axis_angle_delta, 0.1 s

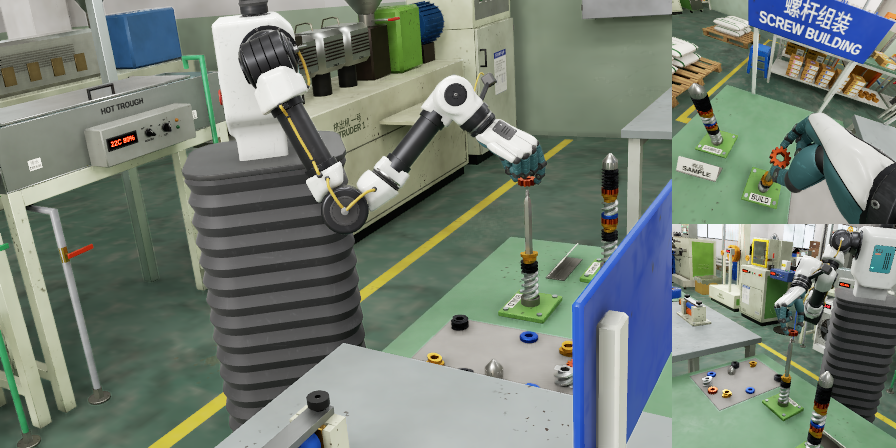R 489 -308 286, 26 25 -93, 70 -72 0, 18, tips 15 24 124, 15 69 125, 7 44 65, -10 42 58, -21 41 52. Base. Camera 38 -1714 728, 4 94 -33, 99 -8 -11

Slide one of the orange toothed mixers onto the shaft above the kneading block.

position: 0.1 0.0 -0.9; rotation: 0.13 0.07 -0.99 0.5; gripper: 0.3; thumb: 0.1 0.6 -0.1; index: 0.1 -0.6 -0.1; middle: 0.0 0.0 0.0; ring: 0.0 0.0 0.0; little: 0.0 0.0 -0.1
base: 0.0 0.0 0.0
